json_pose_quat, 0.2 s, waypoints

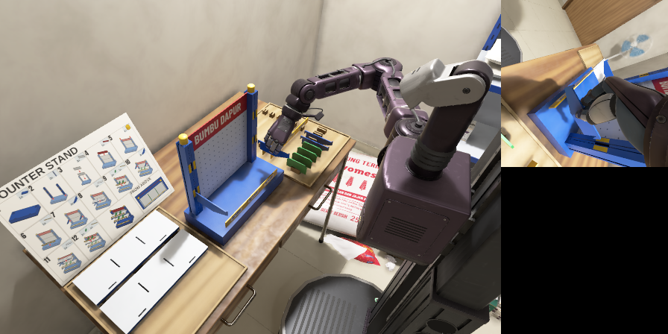R 417 -197 153, 29 -4 -96, 4 100 -3, 0, tips 13 33 105, 18 45 106, 4 44 104, -11 41 102, -23 41 92. Base. Camera 172 545 873, 29 -64 -72, -91 -41 0
{"arm": {"position": [0.417, -0.197, 0.153], "rotation": [0.146, 0.016, 0.989, -0.018], "gripper": 0.000, "thumb": [0.013, 0.033, 0.105], "index": [0.018, 0.045, 0.106], "middle": [0.004, 0.044, 0.104], "ring": [-0.011, 0.041, 0.102], "little": [-0.023, 0.041, 0.092]}, "base": [0.000, 0.000, 0.000]}

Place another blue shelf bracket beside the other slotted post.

{"arm": {"position": [0.425, -0.200, 0.153], "gripper": 0.001, "thumb": [0.013, 0.043, 0.102], "index": [0.018, 0.039, 0.104], "middle": [0.003, 0.044, 0.104], "ring": [-0.010, 0.040, 0.101]}}
